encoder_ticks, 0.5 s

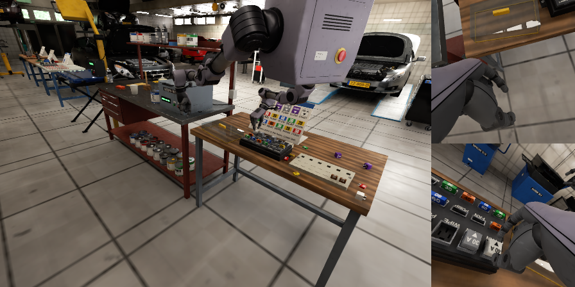R joints 30 6 54 43 -94 -104, 501 -228 93, 0 3 -100, -17 98 3, 18, tips 15 24 124, 22 68 125, 5 45 62, -12 43 55, -28 40 51. L joints 55 -1 32 6 -90 -46, 598 259 217, -46 34 -82, -51 65 56, 24, tips 15 -20 124, 23 -73 125, 5 -44 74, -11 -40 66, -27 -38 59. Torso joints 664. Base. Camera -549 613 631, 79 -40 -46, -43 -90 4
2390,2121,2668,2538,976,864,18,15,24,124,22,68,125,5,45,62,-12,43,55,-28,40,51,2671,2032,2412,2115,1021,1529,24,15,-20,124,23,-73,125,5,-44,74,-11,-40,66,-27,-38,59,664,0,0,2048

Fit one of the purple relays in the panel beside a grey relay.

2179,2111,3036,2282,826,836,19,15,23,125,22,69,125,5,43,73,-12,41,65,-27,38,58,2671,2032,2412,2115,1022,1529,24,14,-19,124,23,-73,125,5,-44,75,-11,-40,67,-27,-38,59,664,0,0,2048
